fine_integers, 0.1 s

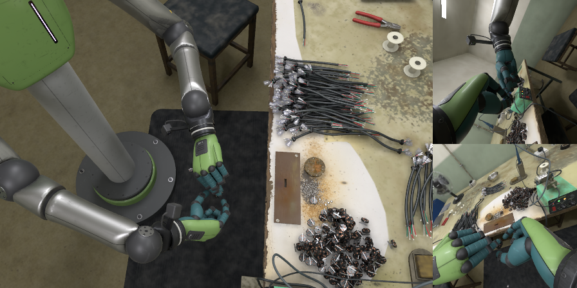R 657 113 188, -49 71 -50, 87 39 -30, 20, tips 15 23 125, 15 70 125, 6 44 74, -10 40 66, -21 39 60. L 647 135 191, 71 -4 -71, -49 68 -54, 0, tips 16 -41 125, 16 -54 126, 6 -44 66, -10 -42 59, -21 -41 53. Camera 877 -27 1031, -35 26 -90, 67 74 -5
65665,11277,18810,-13025,-16698,-3679,1959,1494,2251,12455,1524,7050,12498,608,4370,7433,-1006,4004,6622,-2129,3905,5981,64674,13544,19149,-9322,22115,-4425,0,1557,-4089,12492,1626,-5386,12573,645,-4397,6616,-974,-4171,5870,-2146,-4095,5331

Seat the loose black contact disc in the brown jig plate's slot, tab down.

65315,12014,18396,-13130,-16745,-3669,1991,1519,2206,12443,1535,7046,12510,602,4368,7462,-1019,4025,6538,-2049,3904,5995,64681,13557,19143,-9321,22116,-4427,0,1632,-4716,12264,1719,-4780,12379,641,-4395,6602,-993,-4105,5932,-2109,-4096,5329
